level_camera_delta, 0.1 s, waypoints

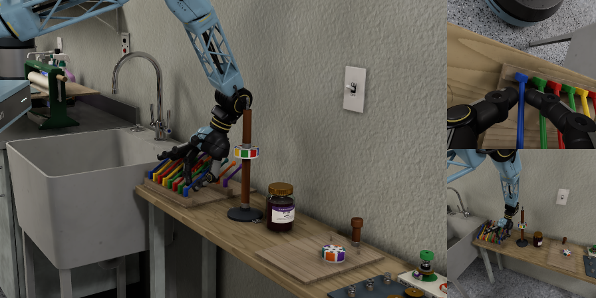R -81 540 1684, -41 91 3, -71 -34 62, 6, tips 0 -16 176, 30 125 157, 0 14 178, -30 125 157. Camera 612, 0 25 97, 100 -1 0

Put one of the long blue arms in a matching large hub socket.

R500495500500500500494t500511495i500495503m500482492r500496503
